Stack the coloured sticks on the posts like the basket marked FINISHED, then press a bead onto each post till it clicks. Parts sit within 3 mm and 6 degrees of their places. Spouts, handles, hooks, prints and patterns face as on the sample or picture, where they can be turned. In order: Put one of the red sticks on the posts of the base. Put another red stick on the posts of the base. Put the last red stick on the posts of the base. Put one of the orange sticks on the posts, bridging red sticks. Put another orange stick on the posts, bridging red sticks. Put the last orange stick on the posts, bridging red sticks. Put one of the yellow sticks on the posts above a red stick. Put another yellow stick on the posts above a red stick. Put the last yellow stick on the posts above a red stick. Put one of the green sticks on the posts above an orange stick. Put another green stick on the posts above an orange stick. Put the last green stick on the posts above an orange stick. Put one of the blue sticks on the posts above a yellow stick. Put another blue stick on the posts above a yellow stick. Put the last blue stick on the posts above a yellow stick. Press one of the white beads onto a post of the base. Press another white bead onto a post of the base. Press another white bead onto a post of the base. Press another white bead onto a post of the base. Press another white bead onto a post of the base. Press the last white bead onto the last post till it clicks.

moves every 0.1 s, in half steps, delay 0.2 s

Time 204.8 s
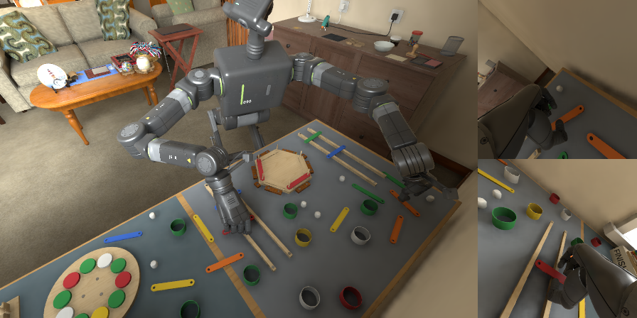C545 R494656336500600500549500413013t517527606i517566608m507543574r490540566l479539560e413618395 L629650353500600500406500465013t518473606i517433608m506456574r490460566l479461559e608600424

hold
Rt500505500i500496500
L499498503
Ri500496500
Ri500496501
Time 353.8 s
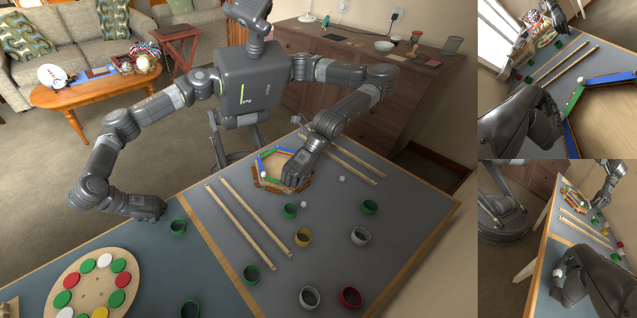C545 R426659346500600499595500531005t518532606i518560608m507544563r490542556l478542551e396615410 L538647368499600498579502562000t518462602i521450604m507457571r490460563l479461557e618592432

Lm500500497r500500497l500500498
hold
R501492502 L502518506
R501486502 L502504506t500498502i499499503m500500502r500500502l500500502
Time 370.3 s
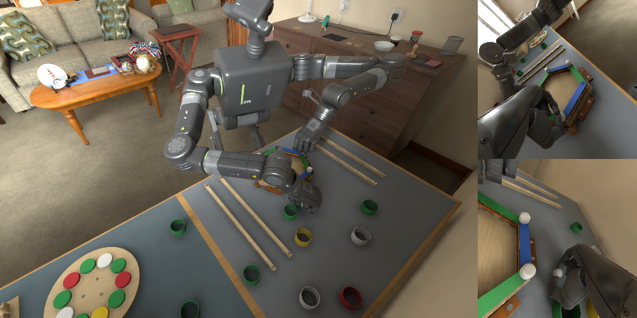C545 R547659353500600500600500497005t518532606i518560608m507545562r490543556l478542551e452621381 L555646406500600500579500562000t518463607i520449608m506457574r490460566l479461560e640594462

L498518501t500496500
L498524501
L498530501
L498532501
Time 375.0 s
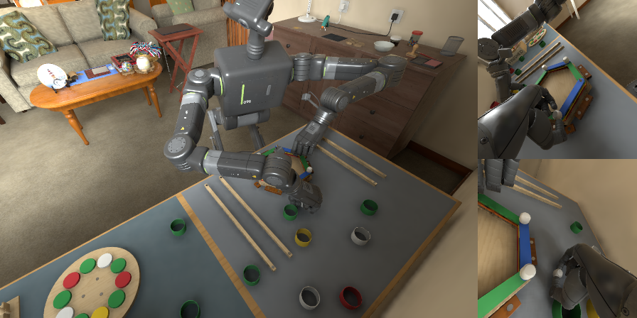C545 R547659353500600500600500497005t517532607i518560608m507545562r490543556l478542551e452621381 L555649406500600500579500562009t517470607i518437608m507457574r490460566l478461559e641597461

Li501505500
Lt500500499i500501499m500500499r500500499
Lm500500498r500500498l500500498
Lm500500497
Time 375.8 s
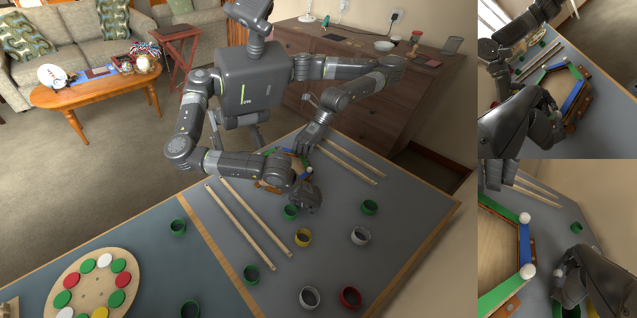C545 R547659353500600500600500497005t517532607i518560608m507545562r490543556l478542551e452621381 L555649406500600500579500562006t517469606i518440608m507456571r490460563l479461557e641597461

L498494501
L498492501
L498490501
L498490501
hold
Lt500499500
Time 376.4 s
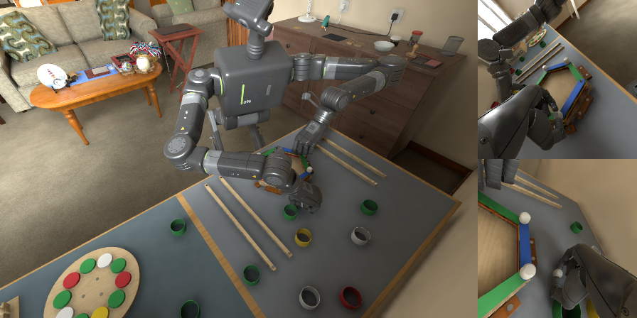C545 R547659353500600500600500497005t517532607i518560608m507545562r490543556l478542551e452621381 L555648406500600500579500562006t517469606i518440608m507457570r490459563l479461557e640596461

hold
hold
Lt500499499i500502499
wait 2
R498492501 L499484503t500498499i500503499l500499499
R498484501 L503468501500498500500m500500499r500500499
R499476503 L518452495500490500500t500498499i501504498m500500498r500500498l500499498
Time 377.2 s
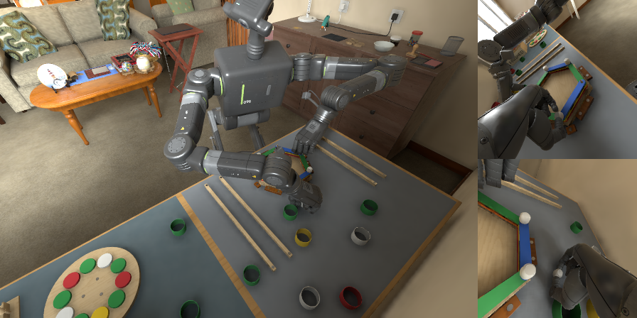C545 R547659353500600500600500497005t517532607i518560608m507545562r490543556l478542551e452621381 L555648406500600500579500562005t517468606i518440608m507457570r490459563l479461557e640596461

R499470506 L539444486500480500500t500498499e510476529
R497458514500496500500t501505497 L563448480500470500500t500501500i501502497m499500500r499500500l500501500e513480542
R493444526500492500500 L576460474500464500500t500506502i499493500m500500502r500500502l500500502e513484544
R488436554500484500500 L582474472500460500500t499509502i498488501m500500505r500501505l500500502e513494544
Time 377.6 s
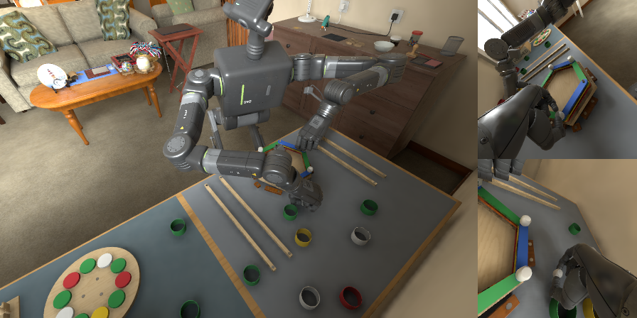C545 R547654354500600500600500497005t517532607i518560608m507545562r490543556l478542551e452619381 L561638404500600500571500570001t518466605i519443606m506457569r490459561l479460555e642592466

R482436579500476500500 L579480471499460498500t499508502m500500505l500500502e510498537
R478448601500468500500 L567488478499466498500t499504499r500500502l500500502
R475460610500464500500 L553494482499472498500r500500501
R473474616500462500500 L534502487500482500500t500500499l500500501
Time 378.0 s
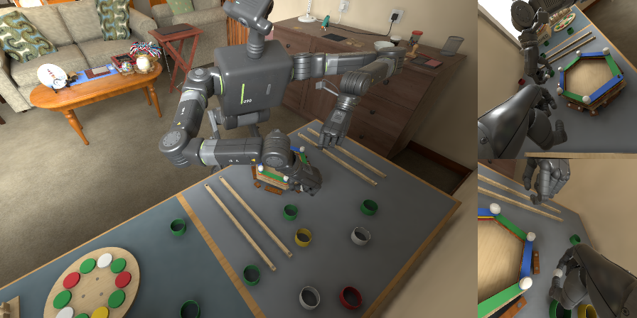C545 R545644365500600500600500509005t517532607i518560608m507545562r490543556l478542551e448614381 L575635399500600500554500584016t517475607i517431608m506457574r490460565l478460558e644591474

R475480617503462501500 L519506492500490500500
R473488619503462501500e488502501
R473494619503462501500 L501500502499498498500l501501501
R473500619500462500500
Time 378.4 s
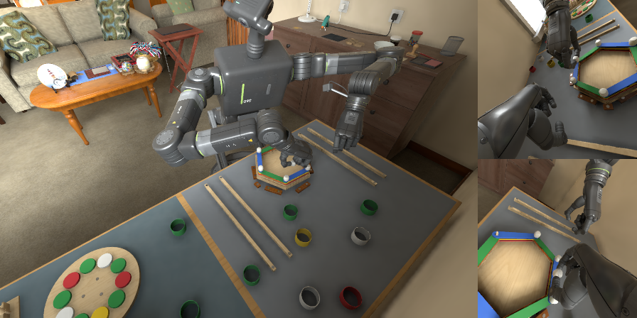C545 R540639386500600499594500533005t518532607i518560608m507545562r490543556l478542551e445615381 L581635396500600500544500590016t517475606i517431608m506457574r490460566l478460559e645593476

R475502615500464500500 L498496501
R479510598502470499500
R483514576503476501500
R489516545503486501500
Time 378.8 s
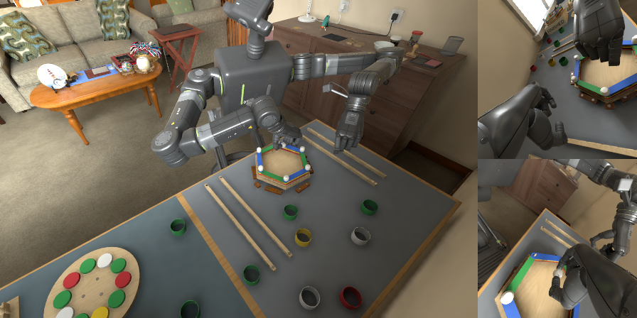C545 R535639410500600499583500556005t518532607i518560608m507545562r490543556l478542551e445616381 L581635396500600500543500590016t517475606i517431608m506457574r490460566l479461560e645593476

R495516522
R497510507500498500500
hold
hold
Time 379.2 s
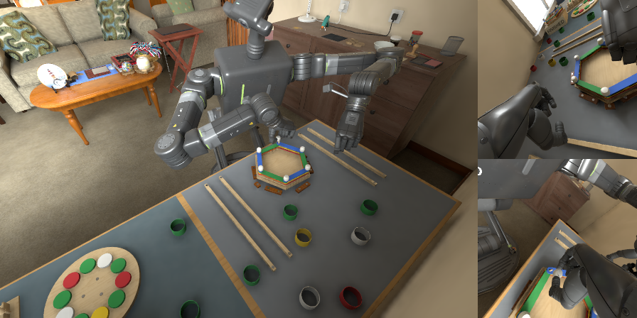C545 R534642416500600500579500561005t518532607i518560608m507545562r490543556l478542551e446619382 L581636396500600500543500590016t517475606i517431608m506457574r490460566l479461560e645593476

hold
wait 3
R500490500
R500480500
R500478500e501484497
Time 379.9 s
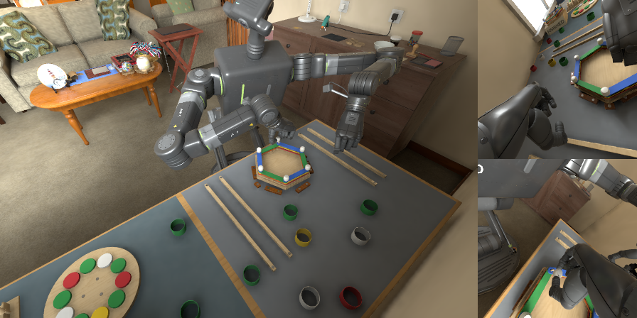C545 R534642416500600500579500562005t518532607i518560608m507545562r490543556l478542551e446619382 L581636396500600500543500590016t517475606i517431608m506457574r490460566l479461560e645593476

R498482501e499486498
R498488501e496492498
hold
hold
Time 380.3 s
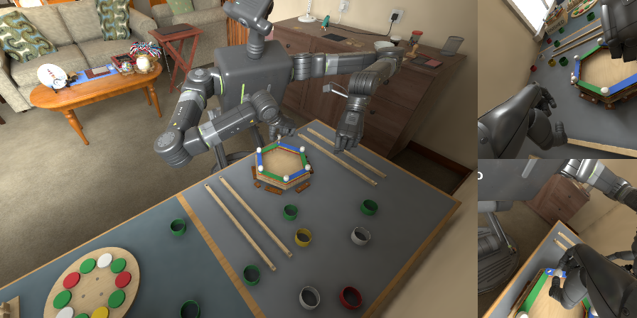C545 R534639416500600500579500562005t518532607i518560608m507545562r490543556l478542551e446616381 L581636396500600500543500590016t517475606i517431608m506457574r490460566l479461560e645593476

hold
hold
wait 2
R505510511
R509520518500502500500
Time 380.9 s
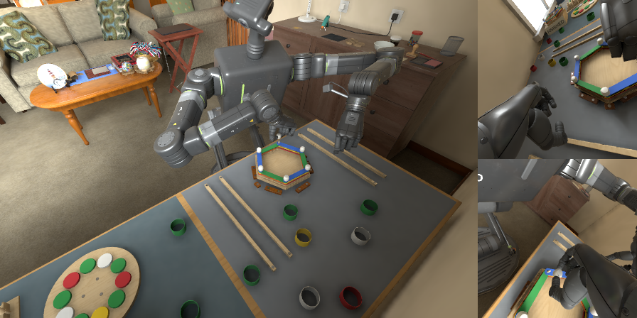C545 R534639416500600500579500562005t518532607i518560608m507545562r490543556l478542551e446616381 L581636396500600500543500590016t517475606i517431608m506457574r490460566l479461560e645593476

R510528519
R506526513
R500522507
R497518502
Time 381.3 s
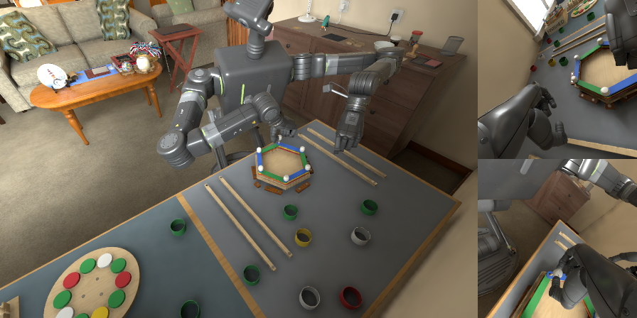C545 R536644419500600500579500561005t518532607i518560608m507545562r490543556l478542551e448619381 L581636396500600500543500590016t517475606i517431608m506457574r490460566l479461560e645593476

R498510501
hold
hold
hold
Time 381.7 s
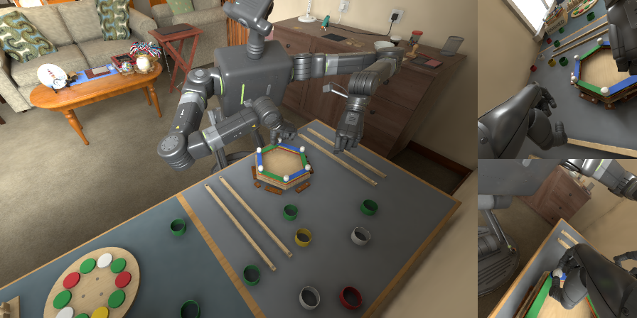C545 R536646419500600500579500561005t518532607i518560608m507545562r490543556l478542551e447620382 L581636396500600500543500590016t517475606i517431608m506457574r490460566l479461560e645593476

hold
R498502501
R498504501t501504498i501494497
R498504501t500501499i500498499
Rt500499500i500501500
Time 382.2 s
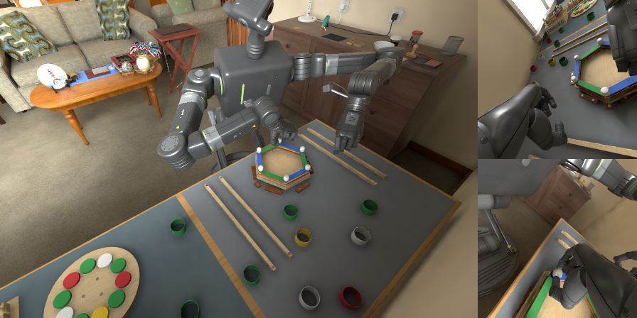C545 R536647419500600500579500561005t518532607i518560608m507545562r490543556l478542551e447621382 L581636396500600500543500590016t517475606i517431608m506457574r490460566l479461560e645593476

Rt500498500i500501500
Rt500498500i500502500
Rt500497500
Rt499494501i499506499m500500502r500499501l500499501
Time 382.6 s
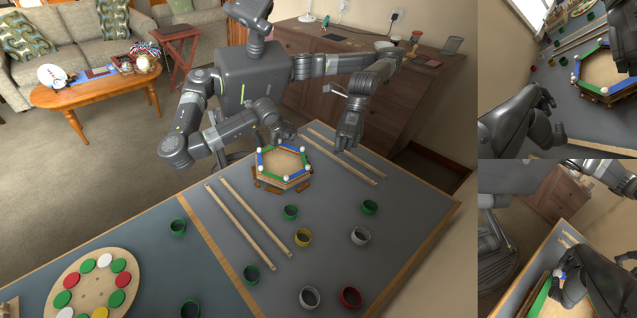C545 R536647419500600500579500561008t518530607i518562608m507545562r490543556l478542551e447621382 L581636396500600500543500590016t517475606i517431608m506457574r490460566l479461560e645593476

Rt499494500i499507500m500499506r501497503l500500503
Rt499497500i499506500m500498507r500498506l501498505
Rt500499499m500499507r500499504l501499503
Rm500500506r500500503l501498503
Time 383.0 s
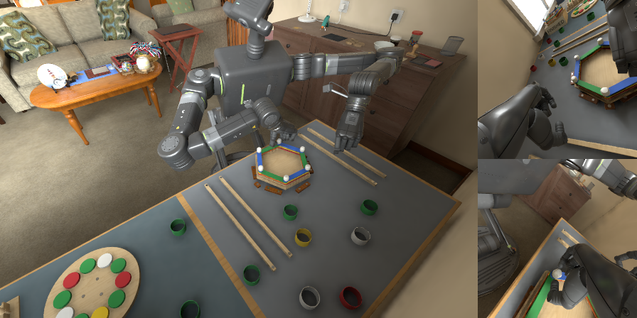C545 R536647419500600500579500561017t517524607i517569608m507543568r490540559l478541554e447621382 L581636396500600500543500590016t517475606i517431608m506457574r490460566l479461560e645593476

Rr500501504l501499503
hold
Rr500500502l500500502
Rr500500502
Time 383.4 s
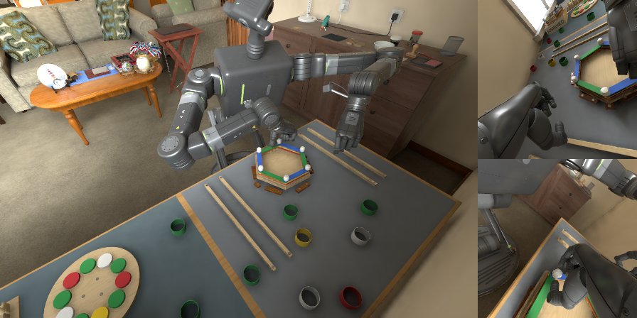C545 R536647419500600500579500561018t517524606i517570608m507543574r490541564l479539558e447621382 L581636396500600500543500590016t517475606i517431608m506457574r490460566l479461560e645593476

Rl500500501
R498490501r500500501 L492496498
R498476501 L478494493500504500500
R489462498 L459494482500506500500
R473454489 L438498471500510500500e477484436
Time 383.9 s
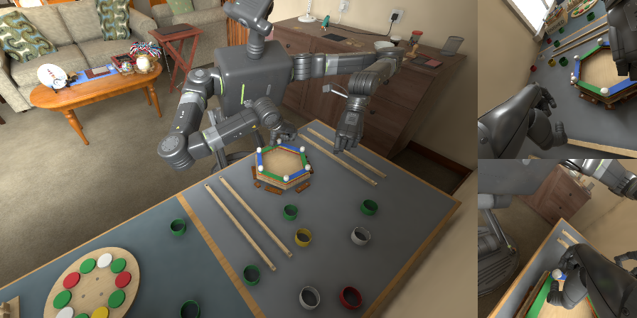C545 R536646419500600500579500561018t517524606i517570608m507543574r490540566l479539560e448620382 L580635396500600500544500590016t517475606i517431608m506457574r490460566l479461560e645592475

R450458475500502500500 L421504464500512500500e469484420
R430470463499504498500 L413508459500514500500e463488414
R416490457500506500500 L416516460500514500500e458496415
R416504457 L424522464500512500500e461500427
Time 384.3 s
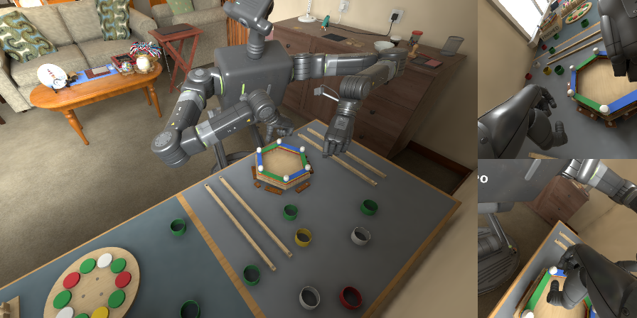C545 R526638414501600500580500560018t517524606i517570608m507543574r490540566l479539560e440616383 L565637388500600500552500586016t517475606i517431608m506457574r490460566l479461560e639590461

R435518466501504502500 L445528474500510500500
R462526482500502500500 L470530487
R487530494 L491530497
R497530499 L498530501
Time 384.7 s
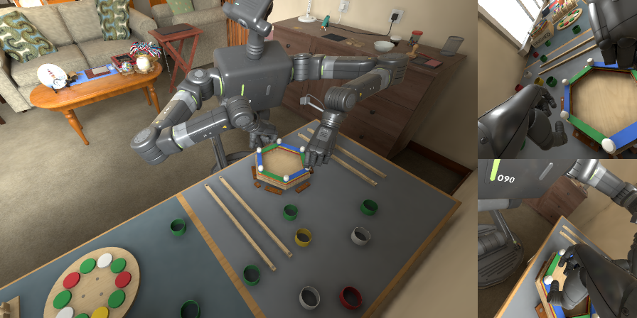C545 R515641408501600500582499558018t517524606i517570608m507543574r490540566l479539560e425618388 L555641383500600501556499583016t517475606i517431608m506457574r490460566l479461560e633590450

R501526502 L499526503
R499524503 L499522503
R499516503 L499514503
hold
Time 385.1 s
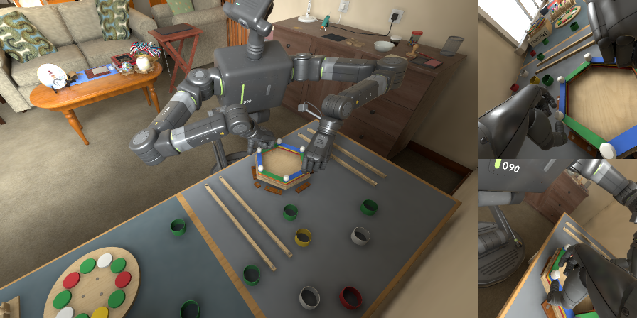C545 R515647408501600500582499558018t517524606i517570608m507543574r490540566l479539560e424621389 L555647383500600501556499583016t517475606i517431608m506457574r490460566l479461560e633593449

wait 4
L501498502
hold
hold
L501496502
hold
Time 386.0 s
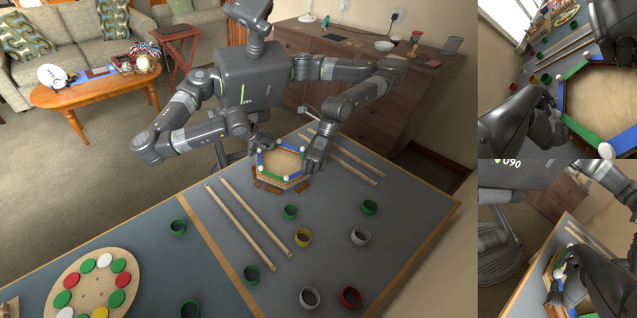C545 R515648408501600500582500558018t517524606i517570608m507543574r490540566l479539560e423622390 L555648383500600501556500583016t517475606i517431608m506457574r490460566l479461560e633594449

hold
Rt500503500i500497500 Lt501498500i501503500
Rt500505500i500495500 Lt501495500i501505500
Ri500495500
Ri500495500 Li500505500
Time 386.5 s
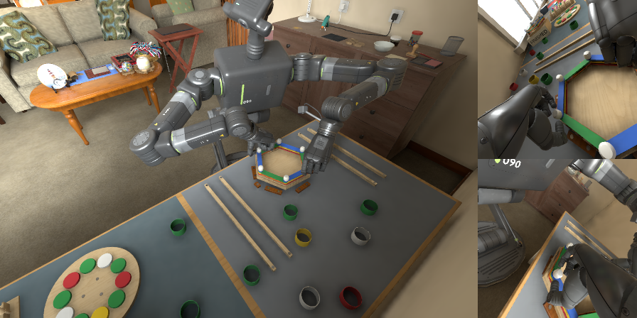C545 R515648408501600500582500558016t517525606i517568608m507543574r490540566l479539560e423622390 L556648383500600501556499583015t517474606i518432608m506457574r490460566l479461560e633594449

Rt500502500i501495500 Li500505500
Rt500502500i501495500 Lt500498500i500505500
Rt501503500i501495500 Lt500497500i500501500
Rt500503500i500500499 Lt500501500
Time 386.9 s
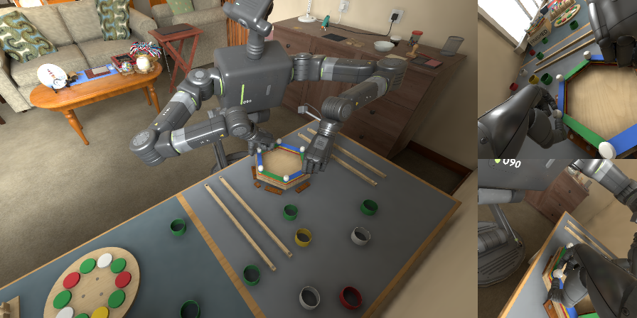C545 R515648408501600500582499558008t517530606i518562608m507543574r490540566l479539560e423622390 L556648383500600501556500583008t518470606i518438608m506457574r490460566l479461560e633594449

Rt500499500i500498499 Lt500499499i500503498m500500499r500500499l500500499
Rt500501499i500496498m500500499r500500499l500500499 Lt500497498i501506497m500500497r500500497l500500497
Rt500504498i501493497m500500497r500500497l501500497 Lt500495498i501507497l501500497
Rt500506497 Li501505498m500500497r500500497
Rt500506497i501493497m500500497r500500497l501501497 Lt501495498i501506498m500500497r500500497l501499497
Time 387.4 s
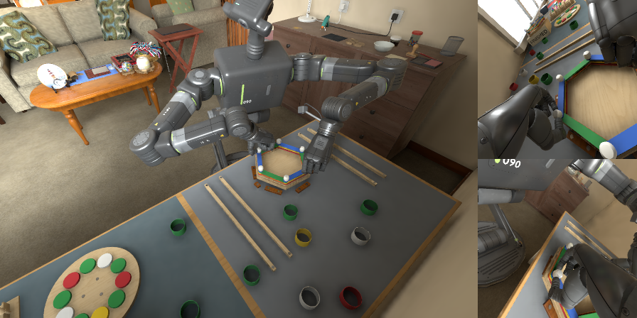C545 R515648408501600500582500558005t517531606i518560608m507543572r490540564l479539558e423622390 L556648383500600501556499583005t517469606i518440607m506457572r490460563l479461557e633594449

Rm500500497r500500497 Lt501497499i501505499m500500497r500500497
Rm500500497l500500498 Lt500499499i500503499m500500497r500500497l500500498
Rm500500497r500500497l500500498 Lm500500497r500499498l500499498
Lm500499498
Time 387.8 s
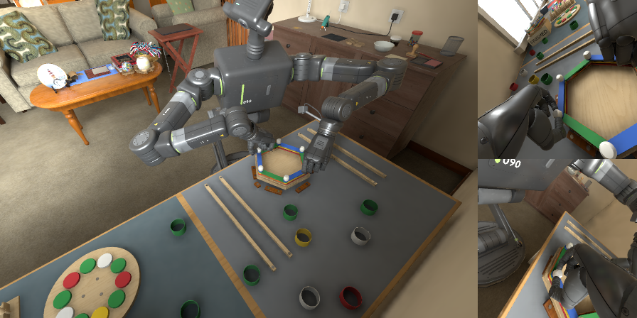C545 R515648408501600500582500558005t517532606i518560608m507543568r490540561l479540555e423622390 L556648383500600501556500583005t518468606i518440608m506457568r490460560l479460554e633594449

Rm500500497r500501497l500501498 Lr499498500l500499500
hold
hold
R501500502m500501498r500501498l500501498
hold
